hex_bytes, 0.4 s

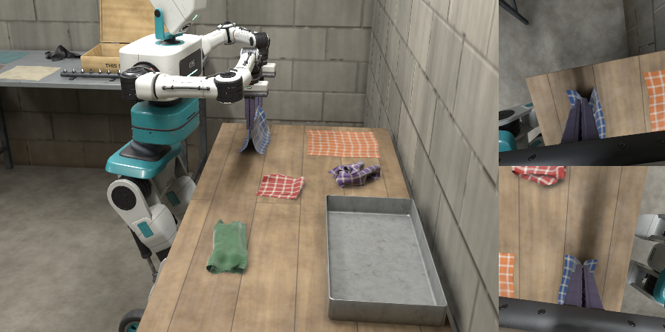R 3 761 2062, 1 100 0, -99 1 15, 3. L 40 761 2316, 0 100 0, 99 0 -15, 2. Base. Camera 876, 0 41 91, 100 0 0

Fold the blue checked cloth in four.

A1F88E6777F07F37BCF785EA72C6737FB7F87BBF7D800800800
